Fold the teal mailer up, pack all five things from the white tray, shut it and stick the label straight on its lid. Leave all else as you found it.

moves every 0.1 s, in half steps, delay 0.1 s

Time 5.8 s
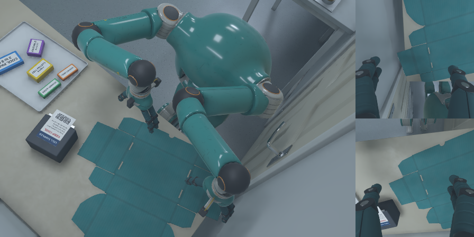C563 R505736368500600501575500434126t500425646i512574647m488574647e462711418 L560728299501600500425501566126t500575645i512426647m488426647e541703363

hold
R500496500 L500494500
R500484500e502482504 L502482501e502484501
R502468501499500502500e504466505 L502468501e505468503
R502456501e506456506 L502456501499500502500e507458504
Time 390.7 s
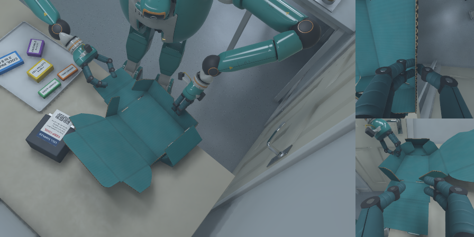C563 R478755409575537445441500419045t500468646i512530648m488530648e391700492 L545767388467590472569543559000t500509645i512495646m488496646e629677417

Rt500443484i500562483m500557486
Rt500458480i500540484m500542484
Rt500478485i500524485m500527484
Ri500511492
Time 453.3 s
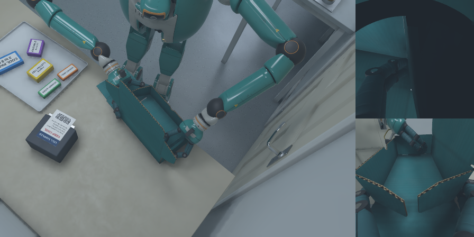C563 R505772395562534430426498433126t500412637i512585639m488584641e410737479 L536770348439565454567512427022t500519645i512482647m488479647e624694412

Rm500497502 Li500507497
Rt500504502i500499501m500498501 Li500500497m500500499
Rt500503502
Ri500500501 Lt500501500i500496502m500506500
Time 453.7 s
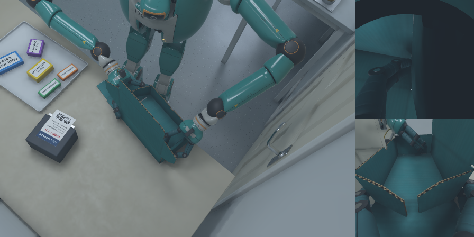C563 R505772395562534430426498433126t500411637i512586639m488584640e410737479 L536770348439565454568512427020t500519645i512485644m488480647e624694412

Ri500499500 L500502500498500496500i500495502m500505500
Rt500503501i500499500m500498501 L503502499495500492500i500495502m500505500
Rt500502501i500499500 L503502499494500491500m500506500
L504500498491500492500m500503500
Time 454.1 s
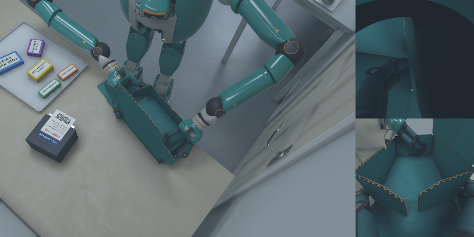C563 R505772395562534430426499433126t500411636i512587638m488584640e410737479 L536770348442566453568507427022t500521646i512479646m488484647e625695412

Rt500504503i500497502m500496502 L504500498491500492500t500491497i500507498m500506497
Rt500508505i500495503m500494503 L504502498493500493500t500482493i500513496m500513494
Rt500509505i500494503m500493503 Lt500477490i500518494m500518492
Rt500507504i500496503m500495503 Lt500481491
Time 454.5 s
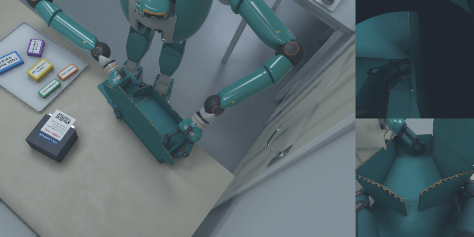C563 R505772395562534430426498433126t500410636i512586638m488584641e410737479 L537770347445566449568500427006t500513643i512490643m488491644e625697412

Rt500505503i500497502m500497502 L496498502500500500500t500483493i500510497m500513495
Ri500498501m500498501 Lt500483492m500514494
Rt500504502i500498501
Rt500503502m500498501 Lt500482491i500509496m500515494
Ri500499501 Lt500482492i500510496
Rt500504502i500498501
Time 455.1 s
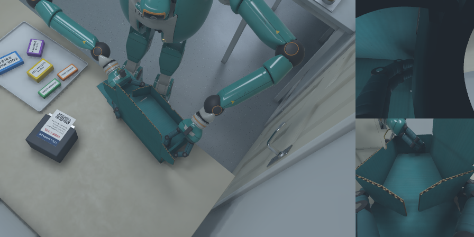C563 R505772395562534430426498433126t500410636i512587638m488585640e409737479 L537770347445566449568499427004t500512644i512492644m488491645e625697412

hold
Rt500504502
Rt500505503i500497502m500496502 Lt500500499i500494500m500495500
Rt500507505i500494503m500494503 Lt500500499i500493499m500493499
Rt500509505i500493503m500493503 Lt500499500m500493499
Lt500498500i500493499m500493499
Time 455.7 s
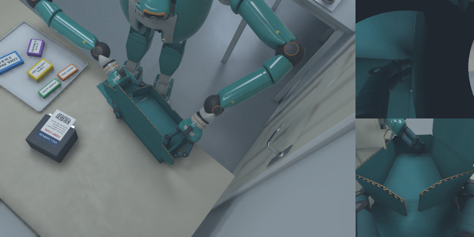C563 R505772395562534430426498433126t500411637i512586639m488584641e410737479 L537770347445566449568500427012t500515644i512485643m488486645e625697412

Rt500506503i500497502m500496502 Li500496499m500496500
Rt500504503i500500501m500497502 Li500500499m500499501
Rt500505503i500499501m500496502
hold
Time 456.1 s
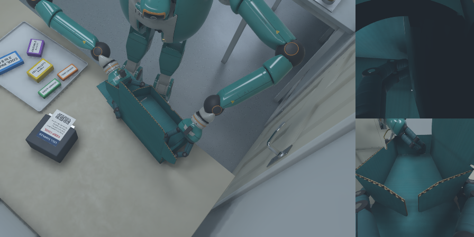C563 R505772395562534430426498433126t500411637i512586639m488584641e410737479 L537770347445566449568500427017t500516645i512481643m488483645e625697412

Rt500504502m500497501 L499500502
Rt500503502i500499501m500498501
Rt500502501
Ri500499500
hold
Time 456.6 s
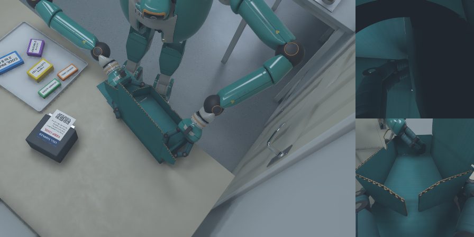C563 R505772395562534430426498433126t500411636i512587638m488584640e410737479 L537770347445566449568500427017t500516645i512481643m488483645e625697412

Ri500499501
Rt500506503i500497502m500496502
R501500498t500513507i500491505m500490505
R504500498t500520510i500483508m500483507
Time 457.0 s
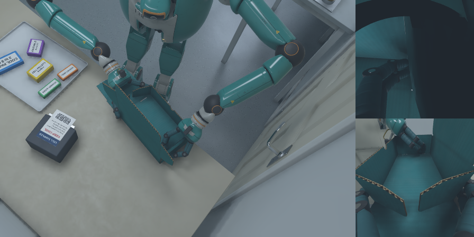C563 R505772395562534430425498433126t500411636i512588638m488584640e410738479 L537770348445566449568500427017t500516645i512481643m488483645e625697412

R505498496t500523510i500480508m500480508
Rt500521509i500485506m500482507
Rt500518508i500488505m500484506 Li500506501m500502500
Rt500517508i500491505m500486506 Li500507502
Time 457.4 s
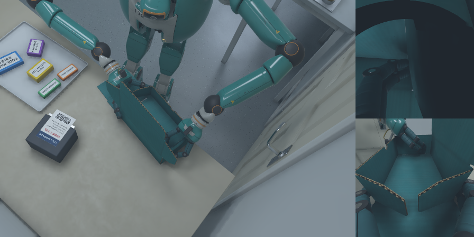C563 R506772395562534430425499433126t500413638i512583640m488582641e410738479 L537770347445566449568500427017t500517646i512482643m488483645e625697412

Rt500516507i500491504
Li500508501
Rt500515507i500491504m500487505 Li500509499
Rt500514507 Li500508497
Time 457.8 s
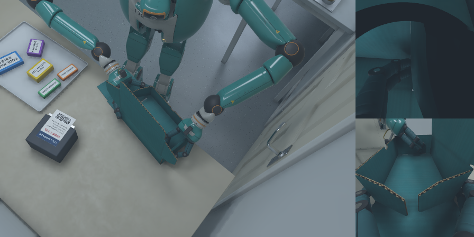C563 R506772395562534430425499433126t500413638i512584640m488583641e410738479 L537770347445566449568500427014t500517646i512487645m488485645e625697412

Rt500515507
Ri500490505m500486506
Rt500516508
Li500508498m500509499
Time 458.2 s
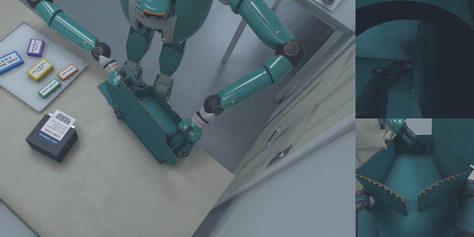C563 R506772395562534430425499433126t500413638i512584640m488583641e410738479 L537770347445566449568500427012t500517646i512491644m488485645e625697412

Li500509499
Rt500515507i500491504m500487506 Li500508500m500509499
Rt500514507i500492504m500488506 Li500508499
Rt500513506i500493503m500489505 Li500511497
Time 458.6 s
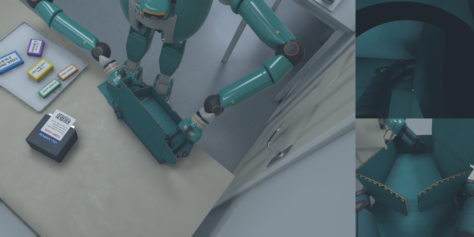C563 R506772394562534430425499433126t500413638i512584640m488583641e410738479 L537770348445566449568500427006t500518646i512496645m488494645e625697412

Rt500512506i500494503 Li500512494m500502499
Rt500511505m500490504
Rt500510505i500495503
Rm500491504
R501500498t500512506i500493504m500489505
Rt500513506i500491504m500488505
hold
Rt500512506
Rt500513506 L500500500502500501500
Rt500515507i500491504m500487505 L500500500501500505500
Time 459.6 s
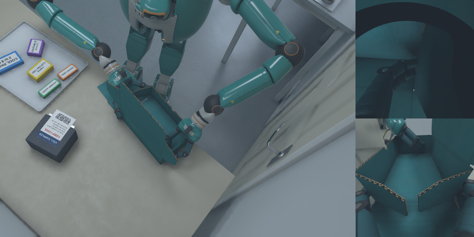C563 R506772394562534430425498433126t500413637i512584640m488583641e410738479 L537770348445566449568500427006t500519646i512498645m488495644e625697412

L500502500501500510500
Ri500490505m500486506 L501502498502500513500
Rt500516508 L501502498502500513500
Rt500517508i500489505m500485506
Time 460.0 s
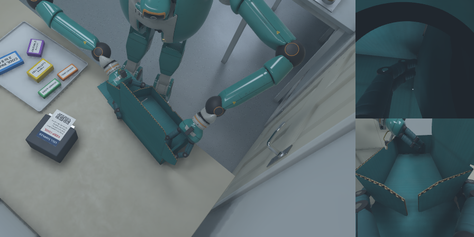C563 R506771394562534429425499433126t500413638i512584640m488583641e410738479 L537770347440562450568506427005t500519646i512498644m488495644e627699414

L500502500501502503500
Rt500515507i500490505m500486506
hold
Rt500513507i500492504m500488506 L500504500499500502500
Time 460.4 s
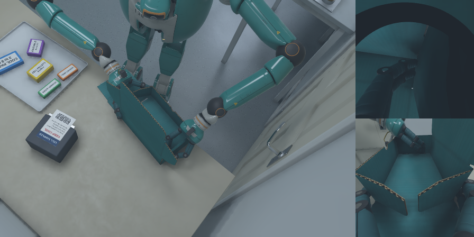C563 R506772394562534429425499433126t500413638i512584640m488583641e410738479 L537770347439562450568508427005t500519646i512498644m488495644e627698414

Rt500513506m500488505 L498506499
Rt500512506i500492504 L498508499498500503500
Rt500511505i500494503m500490504 L498510499497502505500
Rt500509505m500491504 L499514497497502505500
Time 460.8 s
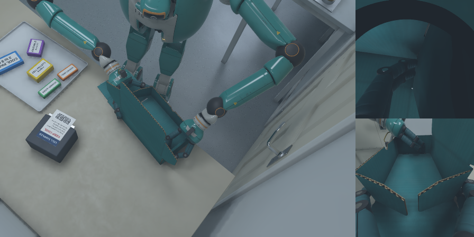C563 R506771394562534429425499434126t500413638i512584640m488583641e410738479 L537770347439561449568508427005t500519646i512499644m488495644e628700414

L498516496
Rt500510505m500490505 L498518496497502505500
hold
R499500497
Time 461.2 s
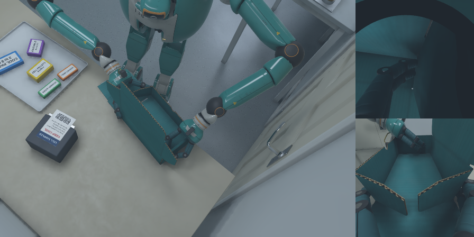C563 R506772394562534429425499434126t500412638i512584640m488583641e410738479 L537770347439560448568507427006t500520646i512499644m488495644e627701414

hold
Rt500508504i500495502m500491504
L500516496498502508500
L500516496498502511500
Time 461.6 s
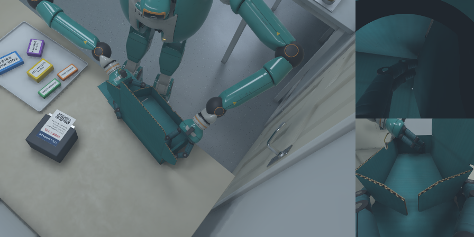C563 R506772394562534429425498434126t500412637i512584640m488583641e410738479 L537770347439560448569507428005t500520646i512499643m488495644e628702414

Rt500509505 L500516496498502511500
Rt500511505i500494503m500490504 L500516496497504512500i500498500
Rt500512506m500489505 L500516496496504514500i500496499
L503518495498504515500i500493499
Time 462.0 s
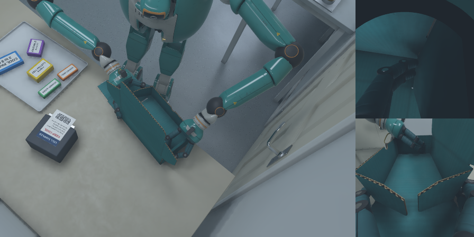C563 R506771394562534429425498434126t500413637i512584640m488583641e410738479 L536770348438558448569509428007t500520646i512498643m488495644e628703415

Rt500513506i500492504m500488505 L503518495498504515500i500494499m500501501
Li500497499
Li500502500m500504500
hold
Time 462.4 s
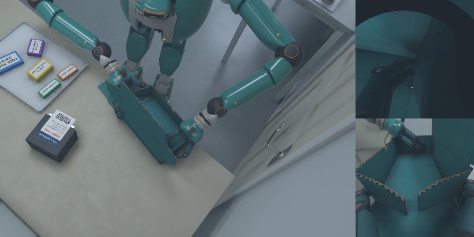C563 R506771394562534429425498434126t500413637i512584640m488583641e410738479 L536770348437558448569511429010t500520647i512493642m488494646e629703415

hold
Rt500514507i500492504m500488505
hold
L500518496494506513500
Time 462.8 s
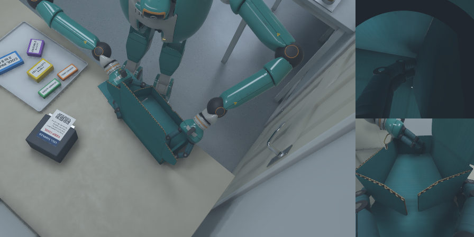C563 R506771394562534429425498434126t500412637i512583640m488582641e410738479 L536770348437557448569511429008t500521647i512495643m488495646e629703415

L500520496493506515500
Rt500513507 L503520495491506515500
Rt500512506i500493503m500489505 L503522495490506517500
Ri500494503m500490505 L503522495490506517500
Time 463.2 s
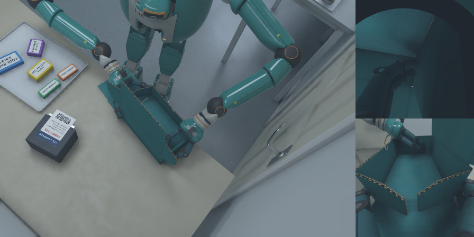C563 R506771395562534429425498434126t500412637i512583640m488582642e410738479 L536770348436555446569510428009t500521647i512496642m488495646e630707417

Rt500511505i500495502m500491504 L503524495492506516500
Rt500510505i500496502m500492504
Rt500509504i500496502
Rt500509505
Rt500510505i500495503m500491504 L501522494494506513500
Rt500511506i500494503m500490504 L502516497498506508500
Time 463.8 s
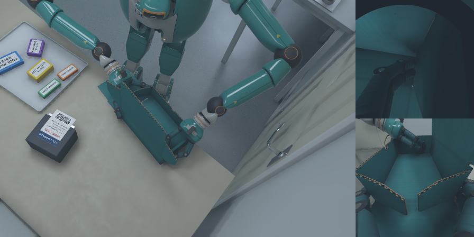C563 R506771394562534429425498434126t500412637i512584640m488583641e410738479 L536770348436554445570509429009t500521647i512496642m488495646e630708417

L502510497500508504500
Rt500510505i500495503m500491504 L502504497501508503500
Ri500495502m500492503 L503500499504506500500
Rt500510505 L503500499509506496500
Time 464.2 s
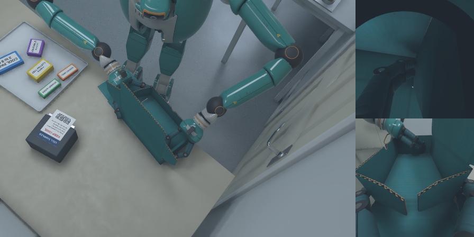C563 R506771394562534429425498434126t500412637i512584640m488582642e410738479 L537770348438558447569508428009t500521647i512495643m488495646e629703415

L500502500510506495500
Rt500513506i500494503m500490504 L497500501511504493500i500502500m500501498
Rt500516508i500491505m500487506 L499500502509502494500m500501497e473452483
Rt500518508i500489505m500486506 Lm500500497
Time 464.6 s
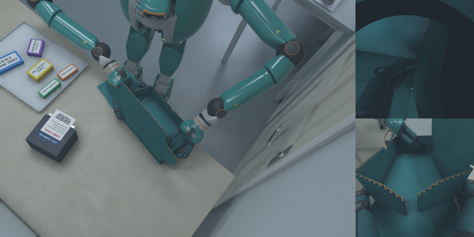C563 R506771394562534430426498433126t500412637i512584640m488582641e410737479 L537770347440565453568510427007t500519646i512496643m488494645e624692411

Rt500519508i500488505m500484506 Li500503501m500502497
Rt500517508i500489505m500486506 Li500504500m500504497
Ri500491505 Li500505500m500506499
Ri500491504 Lt500499500i500495503m500496501
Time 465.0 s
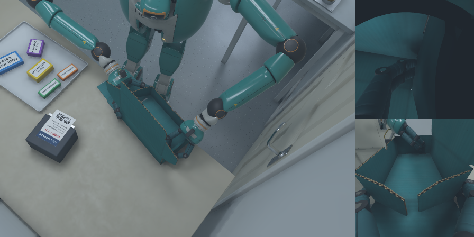C563 R506771394562534430426498433126t500413637i512583640m488582641e410737479 L537770347440565454568510427006t500519646i512497644m488495643e623691411

Lt500499500i500487504m500490501
Rt500515507i500491504m500487505 Lm500492499
Rt500514507i500492504m500488505 Lt500499500i500489502m500492500
Ri500493503 L500502500t500498499i500492499m500497500
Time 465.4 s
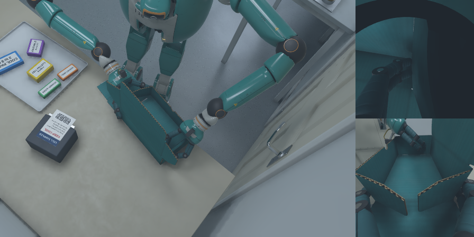C563 R506771394562534430426498433126t500413637i512583640m488582641e410737479 L537770347440565454568510427018t500521647i512485648m488487643e623691411

Rm500489505 Li500498498m500500501
Rt500513507 Li500505497
Rt500513506 Li500511497m500503501
Li500511498m500505500
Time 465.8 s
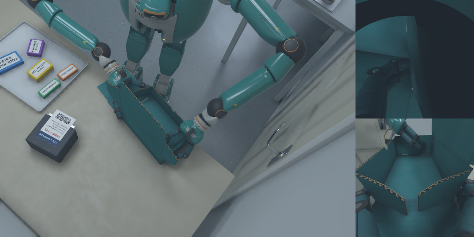C563 R506771394562534430426498433126t500412638i512583640m488583641e410737479 L537770347440565454568510427019t500521647i512484646m488486644e623691411

Rt500512506i500494503m500489505 Li500509499m500503500
Rt500512506 Li500508501m500501500
Rt500514507i500492504m500487505 Li500507501m500499500
Li500507500
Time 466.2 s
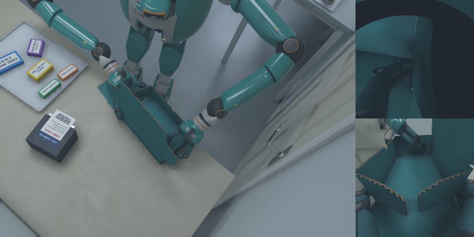C563 R506771394562534430426498433126t500413638i512584640m488583641e410737479 L537770347440565454568510427014t500521647i512491647m488489644e623691411

Rm500488505 Li500504499
Rt500507504i500496502m500494503
R502500501t500501500i500499500m500500501
Rt500499499i500502499m500502499
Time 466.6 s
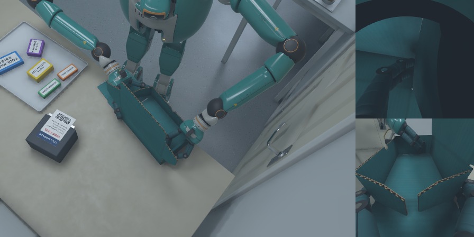C563 R506771394562534430425498433126t500412637i512584639m488584641e410737479 L537770347440566454568510427013t500521647i512493647m488488644e623691411

Rt500499499
hold
hold
hold
